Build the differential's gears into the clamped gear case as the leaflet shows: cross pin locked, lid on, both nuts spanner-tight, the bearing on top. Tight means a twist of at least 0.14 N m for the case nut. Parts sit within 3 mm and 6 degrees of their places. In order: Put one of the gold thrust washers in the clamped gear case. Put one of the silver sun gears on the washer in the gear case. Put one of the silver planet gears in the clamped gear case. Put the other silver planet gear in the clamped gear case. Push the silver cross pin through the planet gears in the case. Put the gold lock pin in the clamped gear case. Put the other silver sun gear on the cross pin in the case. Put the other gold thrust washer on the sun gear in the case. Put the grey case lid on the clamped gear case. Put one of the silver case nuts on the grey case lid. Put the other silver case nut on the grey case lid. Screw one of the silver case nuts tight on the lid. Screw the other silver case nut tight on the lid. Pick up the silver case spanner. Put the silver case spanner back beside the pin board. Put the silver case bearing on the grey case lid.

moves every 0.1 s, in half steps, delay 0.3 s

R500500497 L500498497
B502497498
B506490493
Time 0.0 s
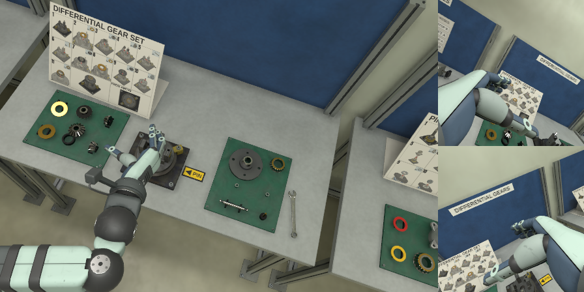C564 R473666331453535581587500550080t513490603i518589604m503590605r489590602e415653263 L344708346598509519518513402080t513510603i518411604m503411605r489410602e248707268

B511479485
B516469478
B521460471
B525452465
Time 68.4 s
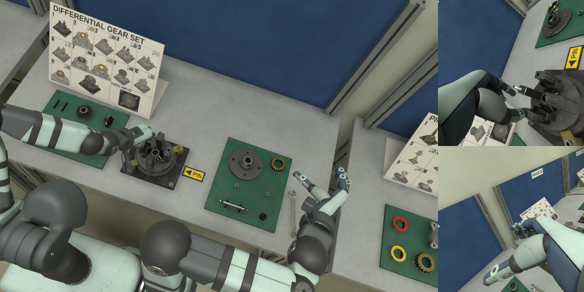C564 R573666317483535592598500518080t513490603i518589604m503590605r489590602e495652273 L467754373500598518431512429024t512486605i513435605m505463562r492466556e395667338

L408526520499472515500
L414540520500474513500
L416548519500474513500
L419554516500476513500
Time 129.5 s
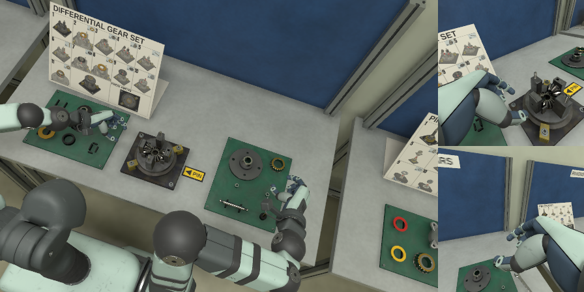C564 R563708325472570566583484553017t513518605i513559605m505537563r492534556e502654280 L447751378559575470456500410022t512485604i513437605m505463562r492466556e346701339

R480592517476476478500t500506498i500492498m500500499r500500499 L485498501
R480592517476478478500t500501500i500499500m499500500
R478594518477478480500t500505499i501496499m500500499 L501498497
R477594518477476480500t501510497i502491497m500500498r500500498
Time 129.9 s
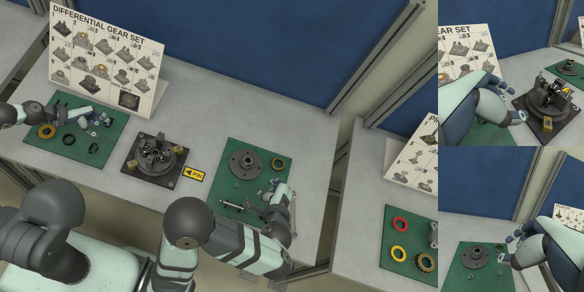C564 R558731329475586545569482571009t513524604i513554604m505537562r492534555e506657287 L438750380566566465453501412022t512485604i513437605m505463562r492466556e338710333

R478592518477476480500t500500501i500501500m500500501r500500501
R478594516476476478500t500496501i499504501m500500501r500500501
R483592512476478478500e496554571
R486592509477478480500i499503501e495558569
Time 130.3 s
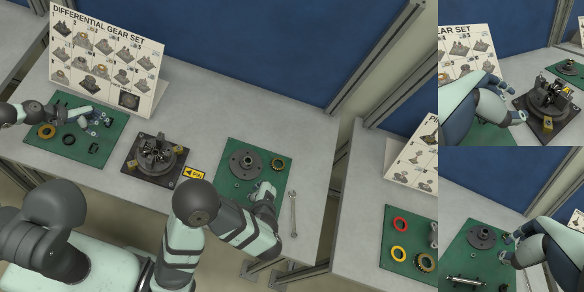C564 R553751333482595526553487584003t513528603i514550604m505537562r492534555e508664299 L438750380566567465453500412022t512485604i513437605m505463562r492466556e338710333

R487594506477478480500e494562565
R489582504482480483500e492558553
R492566501485484486500e492544539
R496542499491490490500e496524520
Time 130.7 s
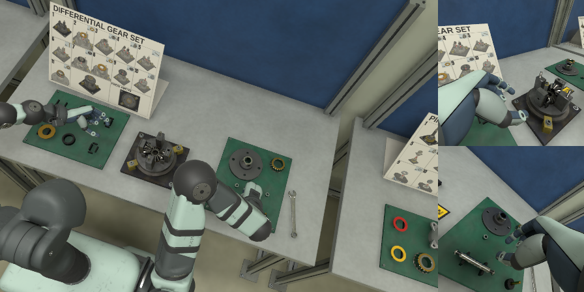C564 R551769335493599509539495592010t513523604i513555605m505537562r492534556e508675313 L438750380566567465453500412022t512485604i513437605m505463562r492466556e338710333

R497516499496496495500e497506505
Re498502501
R501498497500500500500
hold
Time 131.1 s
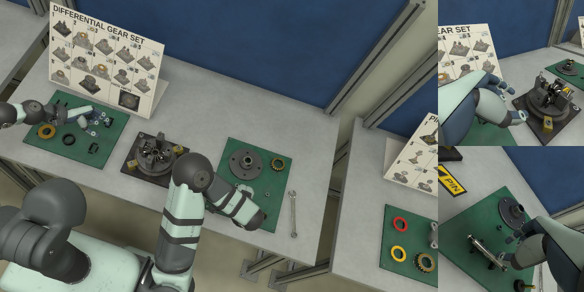C564 R549779335500600501531499595010t513523604i513555605m505537562r492534556e507681318 L438750380566567465453500412022t512485604i513437605m505463562r492466556e338710333

hold
hold
R503498495 L503498497
hold
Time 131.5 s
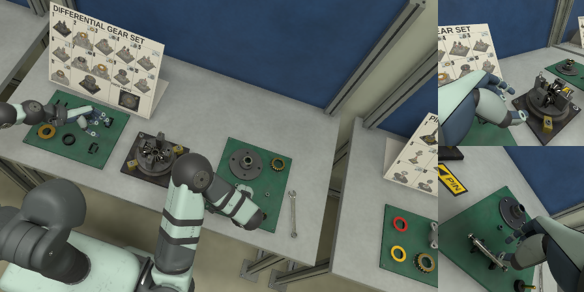C564 R549779335500600501531499595010t513523604i513555605m505537562r492534556e507681318 L438750380566567465453500412022t512485604i513437605m505463562r492466556e338710333

L503498497
hold
hold
R497518492
R496534489
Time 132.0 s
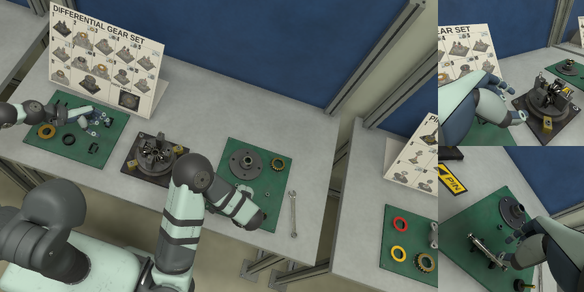C564 R550779335500600501531499595010t513523604i513555605m505537562r492534556e507681318 L439750380566567465453500412022t512485604i513437605m505463562r492466556e338709333

R499536490
R501530496
R501528496
R501524496
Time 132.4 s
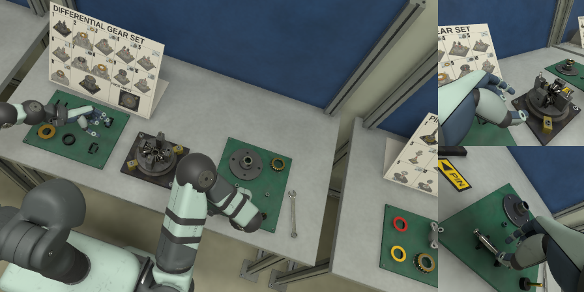C564 R549784334500600501531499595010t513523604i513555605m505537562r492534556e510684319 L439750380566567465453500412022t512485604i513437605m505463562r492466556e338709333

R501514497
hold
R499500498
hold
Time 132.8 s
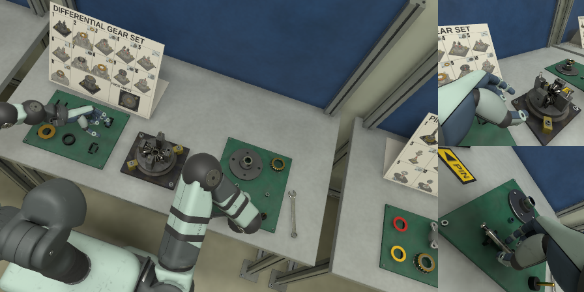C564 R549789334500600501531499595010t513523604i513555605m505537562r492534556e513688321 L439750380566567465453500412022t512485604i513437605m505463562r492466556e338710333

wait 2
Rt500503500i500497500
Rt499505500i500496500
Ri500496500
Rt500504500i501495500
Rt500504500i500495500
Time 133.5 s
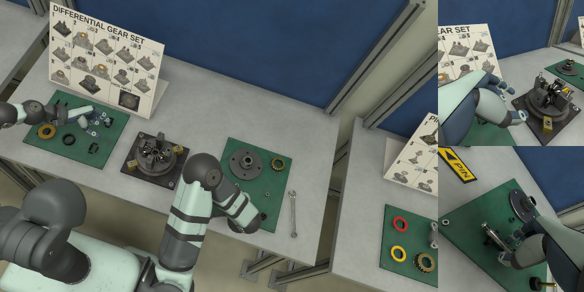C564 R549789334500600501531499595007t513525604i513553605m505537562r492534556e513688321 L439750380566567465453500412022t512485604i513437605m505463562r492466556e338710333

Rt500504500i500495500
Rt500502499i500498499
Rt501506498i501494498m500500499r500500499
Rt501511496i502489496m500500497r500500497
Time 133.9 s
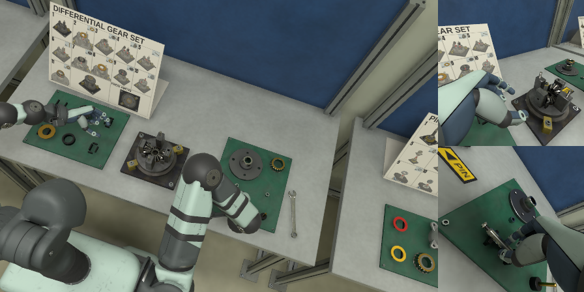C564 R549789334500600501531499595002t512528605i513549606m505537562r492534556e513688321 L439750380566567465453500412022t512485604i513437605m505463562r492466556e338710333

Rt501512496i502488496
Rt501513496m500500497
Ri502488495m500500497r500500498
Rr500500498
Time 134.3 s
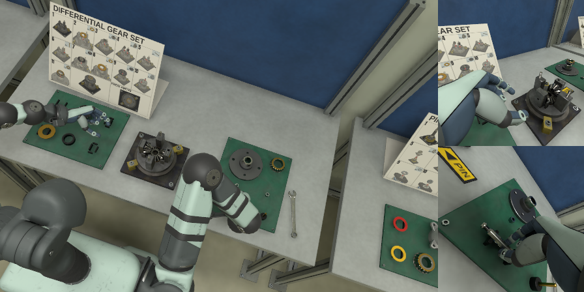C564 R549789334500600501531499595000t512529604i513548605m505537560r492534553e513688321 L439750380566567465453500412022t512485604i513437605m505463562r492466556e338710333

Rm500500497r500500498
hold
Ri502489496m500500498r500500498e512492492
Rm500500498e529472473
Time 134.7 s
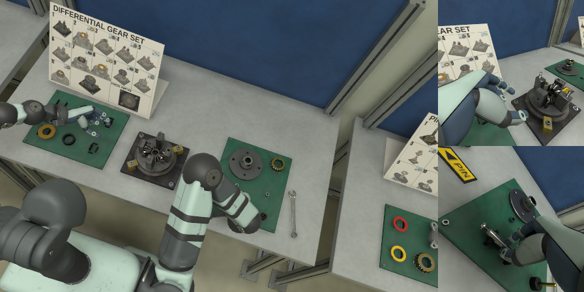C564 R549789334500600501531499595000t512530604i514547605m505537557r492534551e513688321 L439750380566567465453500412022t512485604i513437605m505463562r492466556e338710333

R501500497501498502500e549456456
Rt502512496m500500498r500501498e551458449
R501500496500500500500e550464448
Re551468445
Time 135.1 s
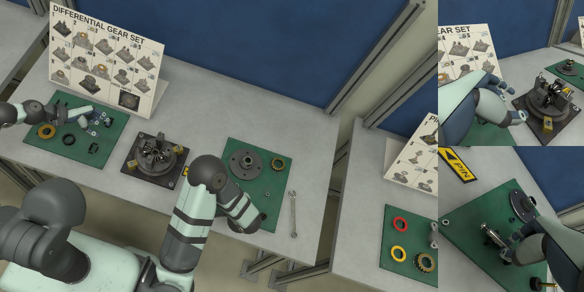C564 R549790334499600501530499595000t512530604i514547605m505537554r492534549e519683316 L439750380566567465453500412022t512485604i513437605m505463562r492466556e338709333

Re554474442
R499498498m500501499r500501499e556482439
R499494498e539486451
R499486498e513486470
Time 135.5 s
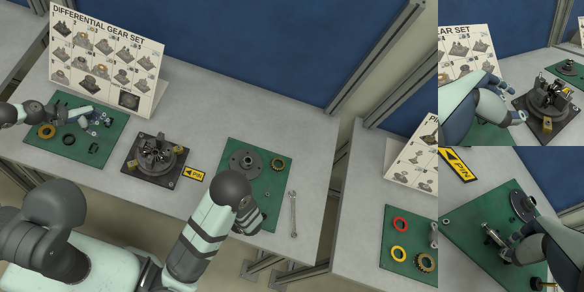C564 R549790334500600501530499595000t513530604i514547605m505537553r492535548e530676304 L439750380566567465453500412022t512485604i513437605m505463562r492466556e338709333

R499482498e494486487
R497480499e485486494
R496472501
R491458505
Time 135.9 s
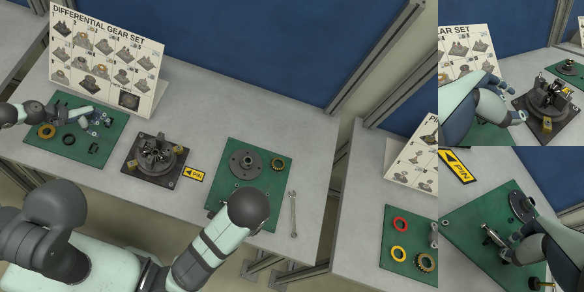C564 R549787334500600501530499595000t513530604i514547605m505538553r492536547e535673296 L439750380566567465453500412022t512485604i513437605m505463562r492466556e338709333

R478446518
R457442535
R439450556
R428470568
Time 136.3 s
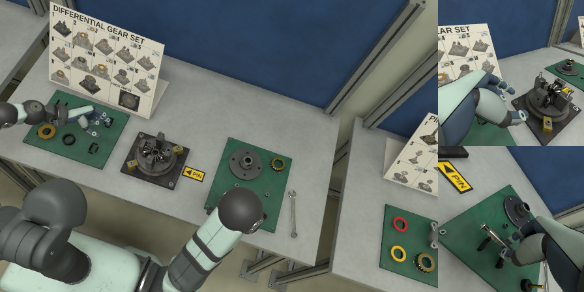C564 R546778337500600501530499595000t513530604i514547605m505538553r492536547e527667294 L439750380566567465453500412022t512485604i513437605m505463562r492466556e338709333

R424486576
R422490576
R418494569e442510521
R413502561e475508513
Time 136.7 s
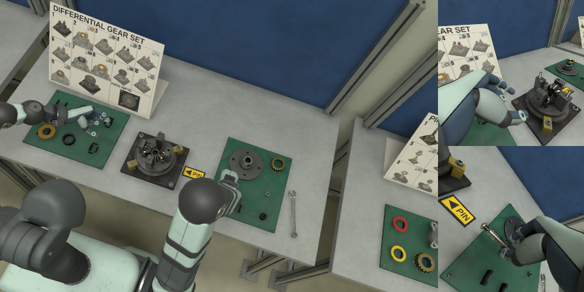C564 R532772350500600501530499595000t513530604i514547605m506538553r492536547e506663299 L438750380566567465453500412022t512485604i513437605m505463562r492466556e338709333

R418508546e494510513
R434510528e505512515
R454508515e508508512
R480502504
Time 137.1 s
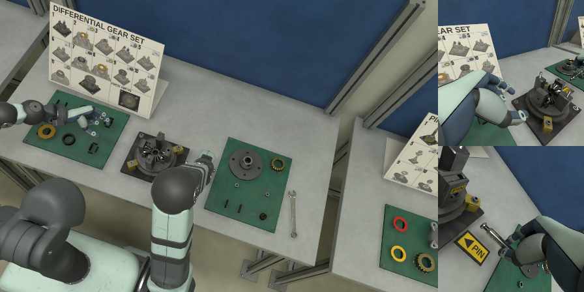C564 R514773363500600500530500595000t513530604i514547605m506538553r492536547e498665302 L439750380566567465453500412022t512485604i513437605m505463562r492466556e338710333

hold
R501498497
hold
R497500499
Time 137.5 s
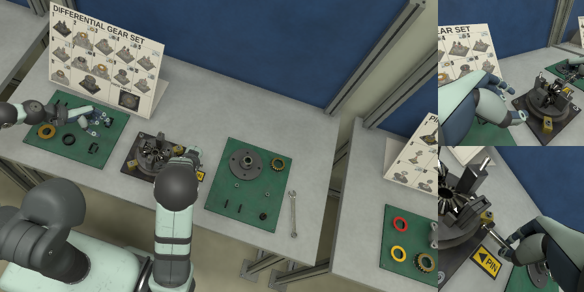C564 R508774365500600500530500595000t513530604i514547605m505538553r492536547e498666304 L439750380566567465453500412022t512485604i513437605m505463562r492466556e338709333

R493502498501500502500
R489502499501502502500
R487500500501502502500e504504505
R489500499501502502500e512504504
R491500499e514504504
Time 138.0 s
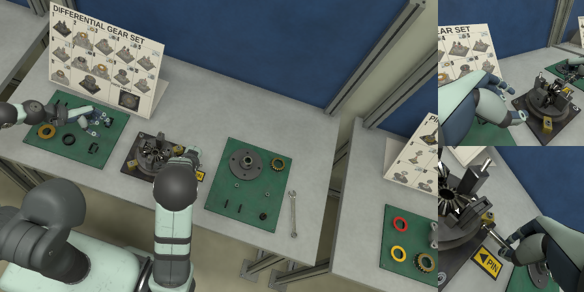C564 R506775365499600501530500595000t513530604i514547605m506538553r492536547e498667304 L439750380566567465453500412022t512485604i513437605m505463562r492466556e338709333

R496498499e509502503
R496496499
R496498501
hold
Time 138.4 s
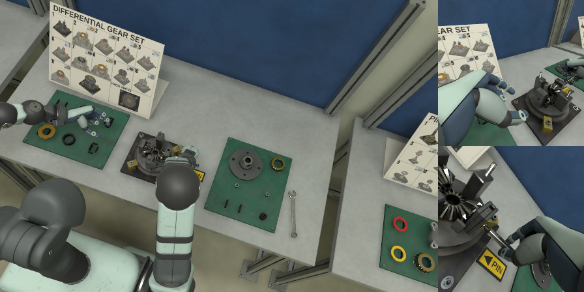C564 R504775366498600501532500595000t513530604i514547605m506538553r492536547e500667304 L439750380566567465453500412022t512485604i513437605m505463562r492466556e338709333

R497500499
R497500497
R497498497
hold
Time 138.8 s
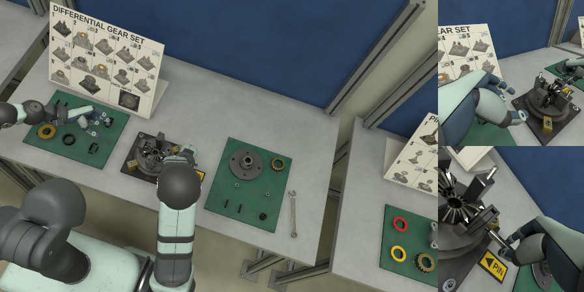C564 R503775366498600501532500595000t513530604i514547605m506538553r492536547e499667305 L439750380566567465453500412022t512485604i513437605m505463562r492466556e338709333

hold
hold
R494498500
R486498503
